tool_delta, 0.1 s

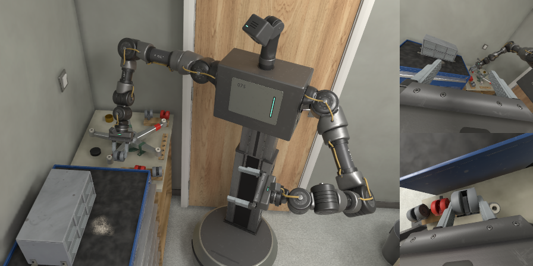R -346 1216 1252, -6 85 -52, -99 0 11, 48. L 162 878 782, -92 7 38, 36 -23 90, 110. Base. Camera 1360, 3 64 76, 100 -4 0

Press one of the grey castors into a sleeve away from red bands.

R488529469491501516490 L500500500
